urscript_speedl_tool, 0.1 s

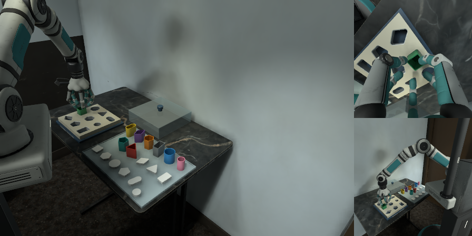R -471 613 1133, 0 100 -1, 72 1 69, 50, tips 0 -33 147, 31 -10 147, 20 27 146, -19 27 147, -31 -10 147. Base. Camera 1455, 2 51 86, 100 -4 0

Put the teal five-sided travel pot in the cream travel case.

speedl(in_tool([-0.206, -0.003, -0.035, -0.01, 0.01, -0.31]), a=5)
rq_move(175)
set_thumb([0.000, 0.000, 0.000])
set_index([-0.012, 0.003, 0.000])
set_middle([0.000, 0.000, 0.000])
set_ring([0.000, 0.000, 0.000])
set_little([0.011, 0.006, 0.000])
set_base([0.000, 0.000, 0.00])
